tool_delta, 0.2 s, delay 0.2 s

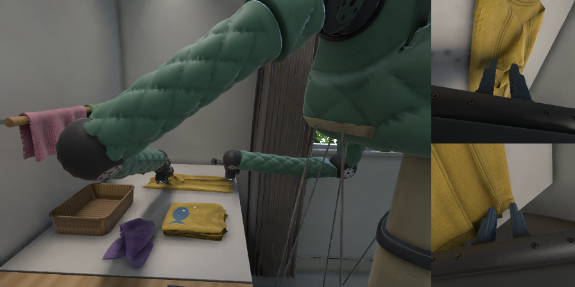R 83 456 1079, -1 71 71, 6 -71 70, 22. L -225 447 1012, 3 71 71, 2 -71 71, 22. Base. Camera 494, 1 25 97, 100 -3 0

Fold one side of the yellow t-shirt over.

R500489483501500500503 L500492485501500500503 B500500500
